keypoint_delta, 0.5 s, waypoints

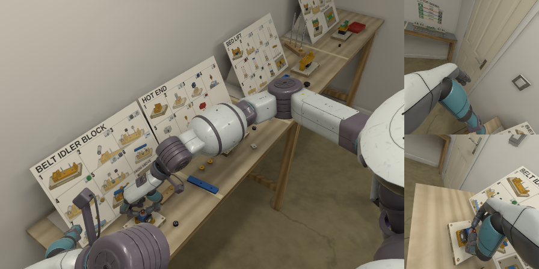R -188 953 716, 0 100 2, -98 1 -20, 7, tips 24 39 133, 27 78 135, 9 54 93. L -287 593 347, -42 61 67, 74 -19 64, 119, tips 21 14 152, 30 -130 154, 6 -130 154. Base. Camera 1017, 0 65 76, 100 0 0

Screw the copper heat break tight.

R498500501491500512510499480t500500500i500501499m500500500 L500500500 B500500500
